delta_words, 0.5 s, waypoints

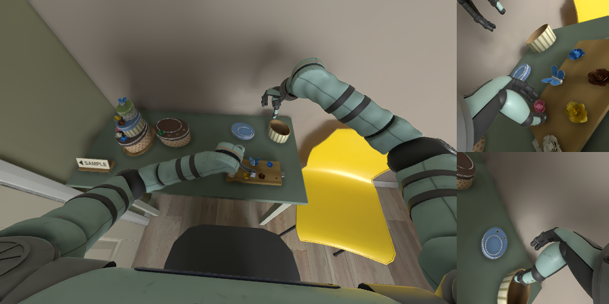R 151 396 446, 0 100 1, -36 0 93, 60, tips 13 3 105, 18 75 105, 3 76 105. L 36 532 301, 1 100 0, -29 0 -96, 32, tips 12 -17 104, 20 -61 105, 5 -62 105. Base. Head 4 51. Camera 569, -1 84 54, 100 1 0

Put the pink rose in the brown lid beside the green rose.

R right 0 open 1t501500500i500500500m500500500 L down 2 close 8t500496500i500504500m500505500 B500500500
